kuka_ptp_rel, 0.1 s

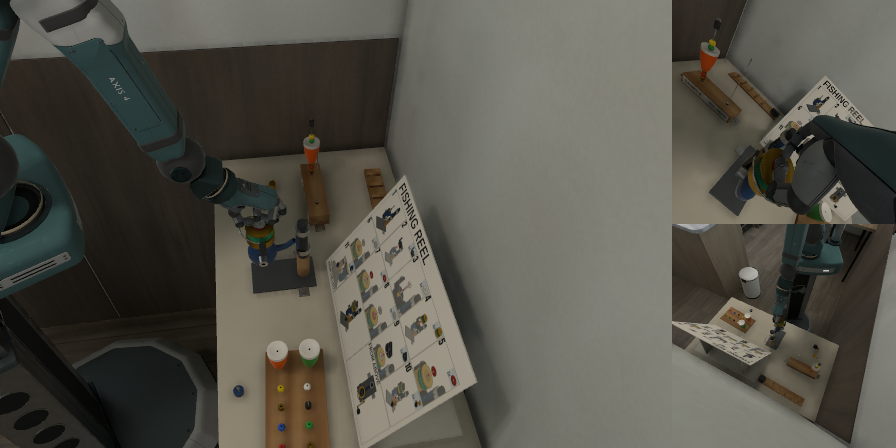R joints 25 22 142 -20 0, 434 -158 183, -1 1 -100, 91 -42 -1, 9, tips 18 30 107, 19 62 108, 7 45 62. Torso joints 737. Base. Camera 162 -751 973, 39 50 -77, 81 -58 4

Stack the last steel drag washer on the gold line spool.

PTP_REL {A1 0.00, A2 0.12, A3 -0.01, A4 -0.12, A5 0.00}
GRIP(0.0)
SET_thumb({thumb_x 0.4, thumb_y -3.4, thumb_z 1.7})
SET_index({index_x -0.5, index_y 3.5, index_z 1.9})
